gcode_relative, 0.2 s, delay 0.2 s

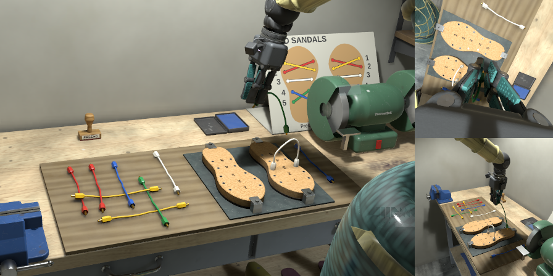R 788 -364 1075, 6 20 -98, 98 -19 2, 13. Camera -191 627 1652, 67 -58 -46, -62 -78 8

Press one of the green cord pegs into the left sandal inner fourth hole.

G91 G1 X-10.4 Y-8.7 Z-32.5 A-6.3 B1.1 C0.4 S0.4
